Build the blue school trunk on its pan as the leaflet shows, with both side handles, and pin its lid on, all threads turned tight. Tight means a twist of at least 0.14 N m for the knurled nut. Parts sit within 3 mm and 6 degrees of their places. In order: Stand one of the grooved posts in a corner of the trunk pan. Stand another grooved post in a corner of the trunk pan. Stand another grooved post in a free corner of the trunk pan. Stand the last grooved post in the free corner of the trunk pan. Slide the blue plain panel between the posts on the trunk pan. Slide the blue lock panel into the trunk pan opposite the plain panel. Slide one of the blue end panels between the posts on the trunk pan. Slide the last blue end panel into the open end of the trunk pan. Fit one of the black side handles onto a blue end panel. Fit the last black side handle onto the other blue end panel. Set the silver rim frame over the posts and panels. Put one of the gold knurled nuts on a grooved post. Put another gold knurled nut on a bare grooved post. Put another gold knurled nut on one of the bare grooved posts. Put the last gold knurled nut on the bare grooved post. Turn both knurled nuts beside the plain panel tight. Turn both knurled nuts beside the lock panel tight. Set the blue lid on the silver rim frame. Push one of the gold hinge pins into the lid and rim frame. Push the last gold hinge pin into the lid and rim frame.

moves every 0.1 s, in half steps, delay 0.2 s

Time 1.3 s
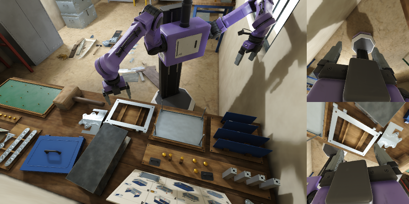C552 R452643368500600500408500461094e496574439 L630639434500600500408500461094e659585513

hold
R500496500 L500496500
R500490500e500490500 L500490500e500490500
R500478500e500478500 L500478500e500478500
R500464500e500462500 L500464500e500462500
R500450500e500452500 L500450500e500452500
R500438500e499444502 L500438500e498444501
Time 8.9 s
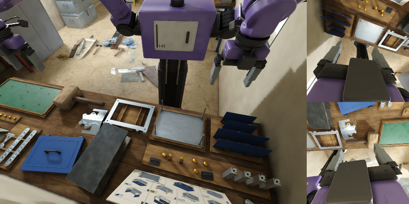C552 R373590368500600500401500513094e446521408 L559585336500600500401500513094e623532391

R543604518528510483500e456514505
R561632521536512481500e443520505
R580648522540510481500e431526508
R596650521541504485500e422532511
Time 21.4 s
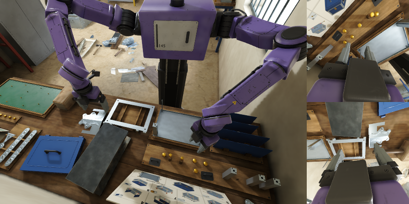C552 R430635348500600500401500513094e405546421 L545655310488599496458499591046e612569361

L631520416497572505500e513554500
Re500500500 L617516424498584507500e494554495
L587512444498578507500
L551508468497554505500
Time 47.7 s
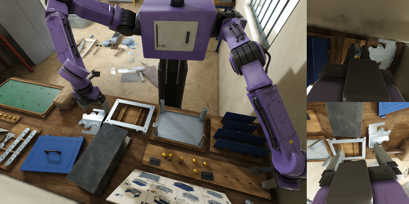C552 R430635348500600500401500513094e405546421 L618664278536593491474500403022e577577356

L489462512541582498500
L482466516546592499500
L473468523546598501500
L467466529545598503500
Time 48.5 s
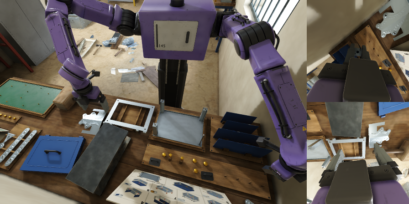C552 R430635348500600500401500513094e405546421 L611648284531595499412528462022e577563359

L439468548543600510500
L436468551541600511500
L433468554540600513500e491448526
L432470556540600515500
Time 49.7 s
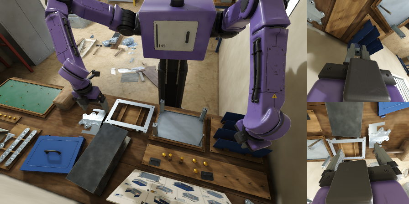C552 R430635348500600500401500513094e405546421 L582636308522596515473491596022e576539370

L436488551532600528500
L439490548530600530500
L443494547529600533500
L448496543529598533500
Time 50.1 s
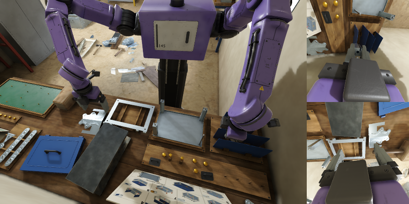C552 R430635348500600500401500513094e405546421 L569633317518596522536472589022e580535372

L453500539527598534500
L459504536526598536500
L463508530524598539500
L470512526525598540500
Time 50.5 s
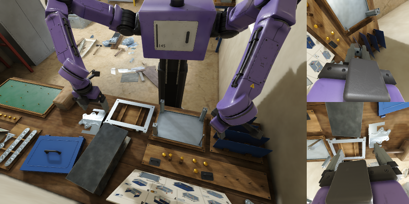C552 R430635348500600500401500513094e405546421 L561633324515595528581472551022e586536371

L479516519523598541500
L485518513522592539500
L492514507515568529500
hold
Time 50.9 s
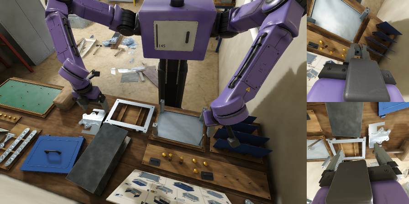C552 R430635348500600500401500513094e405546421 L556635328511593534599489498022e593541368

hold
hold
hold
hold
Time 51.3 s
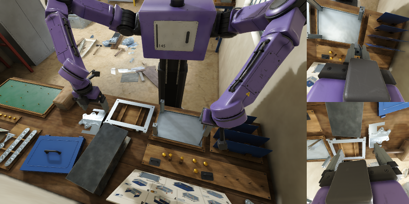C552 R430635348500600500401500513094e405546421 L556636328510593536597499475022e596545366

L501504502501500502500
L501508504
L499516504499502502500
L499522502
hold
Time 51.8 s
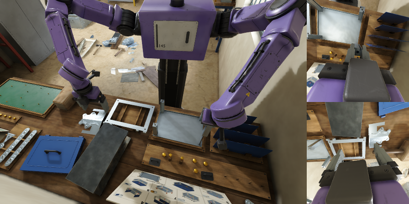C552 R430635348500600500401500513094e405546421 L556637329509593536597500474022e597545366

L500510500
hold
hold
hold
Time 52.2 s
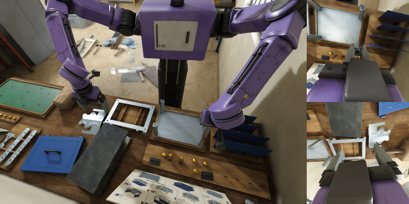C552 R430635348500600500401500513094e405546421 L555639329509593536596501474022e597546365

L500526500
L500554500
L500576500
L500582500
L500584500
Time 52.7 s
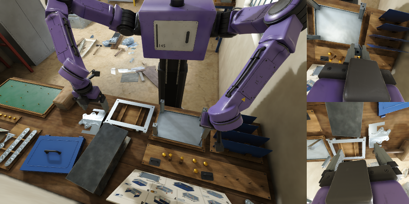C552 R430635348500600500401500513094e405546421 L555644329509593536596501474022e596548364

L500584500
L500586500
L501582502
L501566502
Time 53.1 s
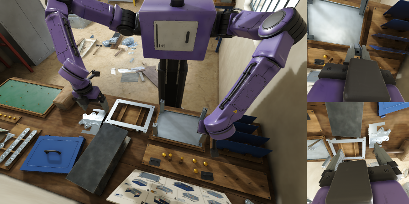C552 R430635348500600500401500513094e405546421 L555658329509593536596501474022e594556361

L501544502
L500524500
hold
hold
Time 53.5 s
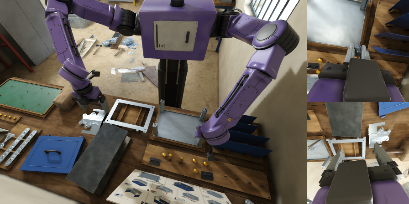C552 R430635348500600500401500513094e405546421 L555667329509593536596501474022e592562358

hold
hold
L502502499500500500525
hold
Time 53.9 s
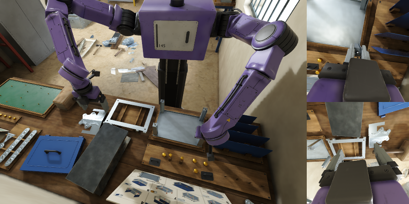C552 R430635348500600500401500513094e405546421 L555668329509593536596500474022e592563358

hold
hold
L498492501
L498460501
L502420499
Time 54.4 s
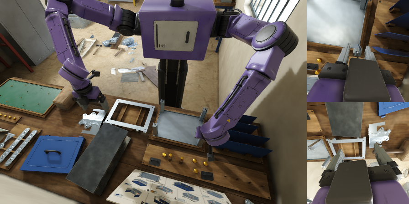C552 R430635348500600500401500513094e405546421 L556669329509593536596500474047e592563358

L522386495
L544374493500496500500
L575400485494480495500
L596438479488460489483
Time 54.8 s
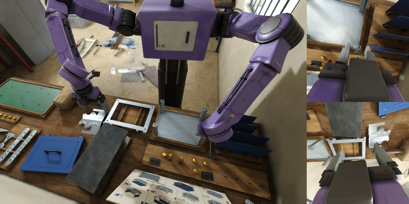C552 R430635348500600500401500513094e405546421 L556659328509593535596500474047e594557360

L608480475482436482500
L607506474477420480500
L604522472473408479500
L603530473471404482500
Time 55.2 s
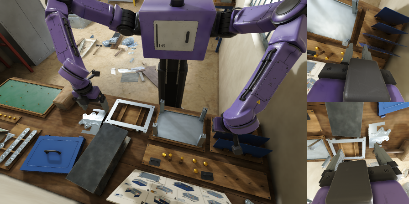C552 R430635348500600500401500513094e405546421 L569647326508595531599495491030e603547366

L599536474472402483500
L593538476473402485500
L583538477474402489500
L571534478475402493500
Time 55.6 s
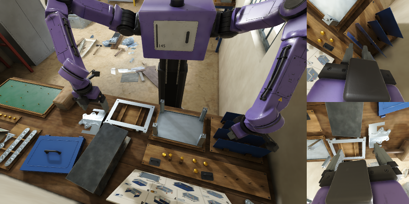C552 R430635348500600500401500513094e405546421 L586651322504598520590488542030e609544370

L554528484474402497500
L538520488477406499500
L522510491483432499500
L511504495489460499500
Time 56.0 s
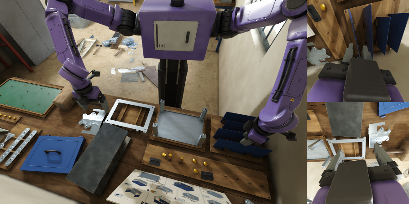C552 R430635348500600500401500513094e405546421 L598657318501600508554493584030e610542372

hold
hold
L500500500500500500500
hold
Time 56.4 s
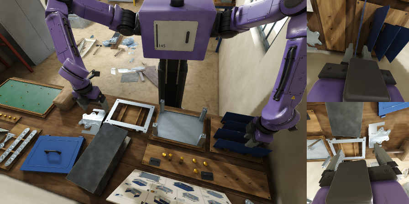C552 R430635348500600500401500513094e405546421 L600658317500600500527500596030e608540372

L501510502
L501530502
L501546502500498500500
L501556502
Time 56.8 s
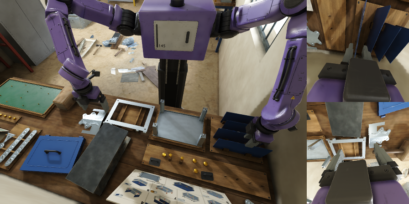C552 R430635348500600500401500513094e405546421 L600658317500600500526500597030e608541372

L500548500
L500536500
L498520501
hold
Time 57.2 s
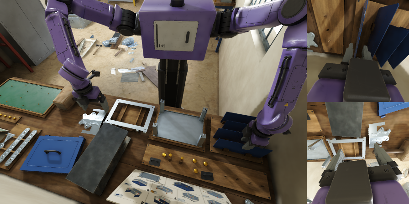C552 R430635348500600500401500513094e405546421 L600667317500600500525500597030e608545369

L500502500500500500470
hold
hold
L500500500
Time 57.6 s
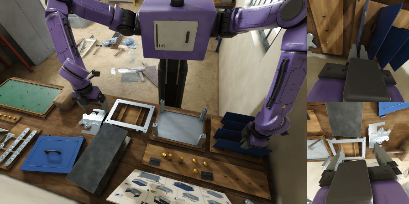C552 R430635348500600500401500513094e405546421 L600669317500600500525500597001e607547368

L500490500
L500470500
L500450500
L500438500
L490420503
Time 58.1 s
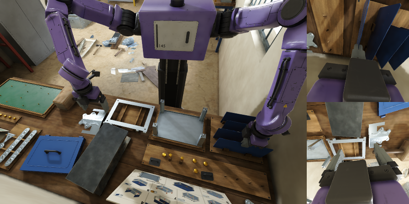C552 R430635348500600500401500513094e405546421 L600666317500600500525500597001e607546368

L475392506
L449370511e476420558
L424364517e462418562
L401370524e452424561
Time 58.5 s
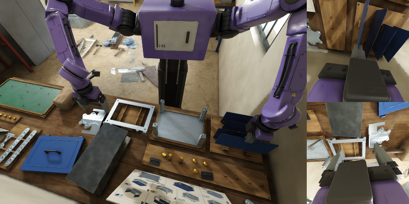C552 R430635348500600500401500513094e405546421 L598653318500600500525500597001e608539374

L383382529e444436557
L371396531e438446550
L363408531e434456545
L354422534502502501500e430464538
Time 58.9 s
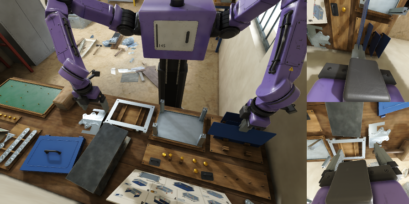C552 R430635348500600500401500513094e405546421 L586635320500600500525500597001e601526383

L348434536
L342450538
L338470537
L340502536
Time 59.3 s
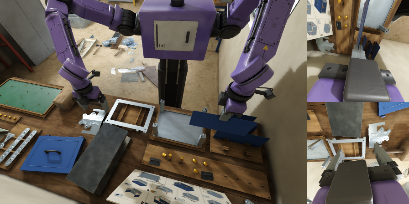C552 R430635348500600500401500513094e405546421 L560620326500600500525500597001e590520390

L348538536
L371580531
L405618523
L440618516
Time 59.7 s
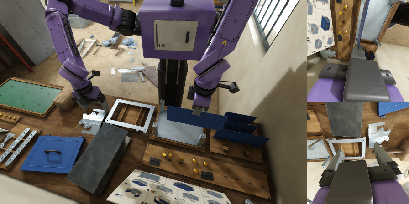C552 R430635348500600500401500513094e405546421 L536620331501600500525500597001e576520391

L469584509
hold
hold
hold
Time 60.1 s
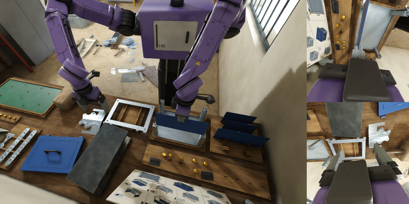C552 R430635348500600500401500513094e405546421 L526637333501600501525499597001e565527384

hold
L499506498
L501510498
L501516498
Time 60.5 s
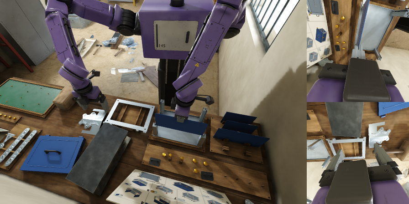C552 R430635348500600500401500513094e405546421 L526638334500600500526500597001e565528384

L502518499
L500522500
L500522500
L500516500
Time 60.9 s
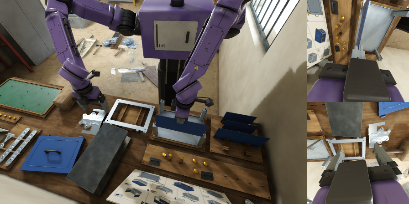C552 R430635348500600500401500513094e405546421 L526640333500600501526499597001e564529383

hold
hold
hold
hold
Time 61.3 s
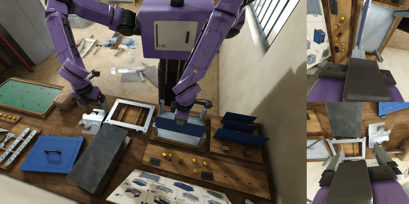C552 R430635348500600500401500513094e405546421 L526643333500600501525499597001e564530381

hold
L500522500
L500544500
L500564500
L500568500
L500570500
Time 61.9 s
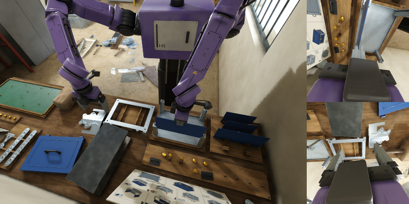C552 R430635348500600500401500513094e405546421 L526645333500600501525499597001e563532380

L501570502498500501500e489542470
L501570502
L501568502
L500556500
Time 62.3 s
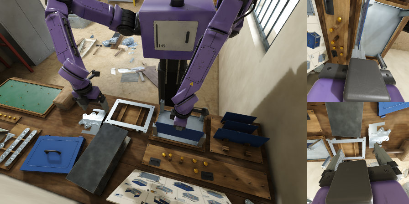C552 R430635348500600500401500513094e405546421 L526657333500600501526499597001e560538376

L500540500
hold
hold
hold
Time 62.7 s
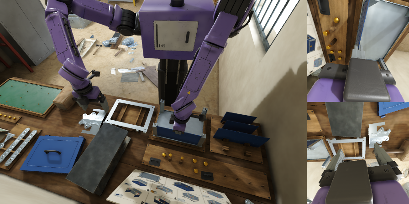C552 R430635348500600500401500513094e405546421 L526666333500600500526500597001e558544372

L502502499
hold
hold
L502502499500500500529
hold
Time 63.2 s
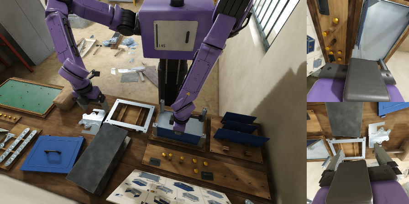C552 R430635348500600500401500513094e405546421 L526667333500600500526500597001e558545372

L500502500
hold
L498488501
L500468500
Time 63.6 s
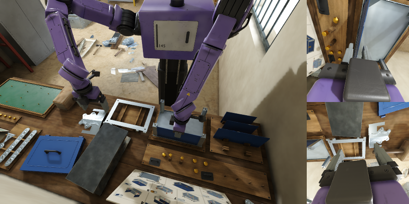C552 R430635348500600500401500513094e405546421 L526667333500600500526500597030e558545372

L500438500
L502410499
L501410502
L501436502
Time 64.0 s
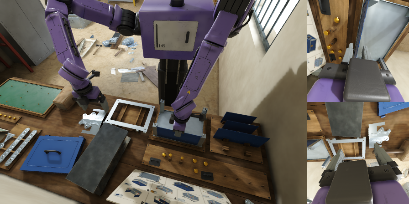C552 R430635348500600500401500513094e405546421 L526663333500600500526500597030e559542373

hold
hold
hold
hold
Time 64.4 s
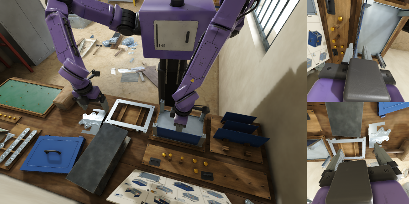C552 R430635349500600500401500513094e405546421 L526652333500600499526501597030e562535377

B500500501
B500500510
L500500500 B500500528
B500500547
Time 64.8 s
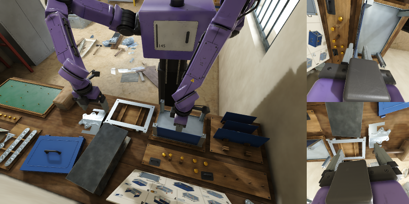C552 R430635348500600500401500512094e405546421 L526652333500600500525500597030e562535377

R505500496 L506502498 B500500557
R507498496 B500500558
L504500501 B500500550
B500500534
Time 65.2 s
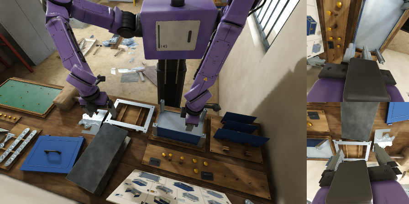C552 R440635340500600500400500503094e409546407 L537652334500600500516500599030e571535382

R497500503 B500500515
R493500504 L494498500
hold
hold
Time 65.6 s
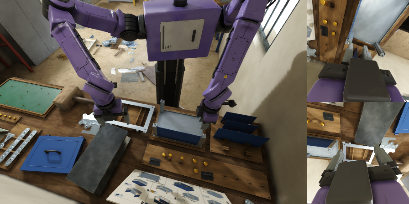C552 R456634329499600500400499491094e415545394 L553652336500600500504500600030e579535387

hold
R502500499
L501500502
hold
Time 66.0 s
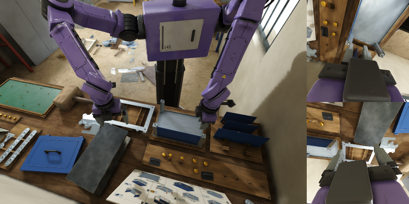C552 R455635330500600500400500491094e415546395 L552652336500600500504500600030e578535387

hold
hold
hold
L549504496503508510500
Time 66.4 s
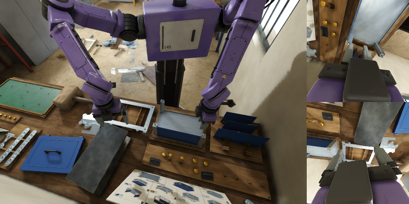C552 R455635330500600500400500491094e415546395 L552652336500600500504500600030e578535387

L599508489503516518500
L643514483505518522500
L662518482505518522500
L668518482504516520500
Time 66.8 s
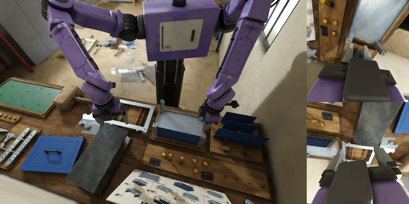C552 R455635330500600500400500491094e415546395 L557652335497600501507500600030e585535386

L666518483503514518500
L662516484502518520500
L652514485503518522500
L614512490501516518500
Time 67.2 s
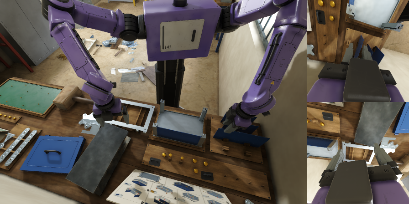C552 R456635330500600500400500491094e415546395 L583655332485599504517499599030e611540385

hold
hold
L504500501
hold
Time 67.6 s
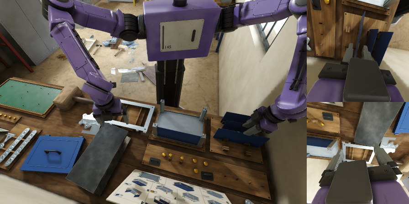C552 R456634330500600500400500491094e415546395 L603657330475597506525500597030e628549389

hold
L501518502
L501538502
L499552502
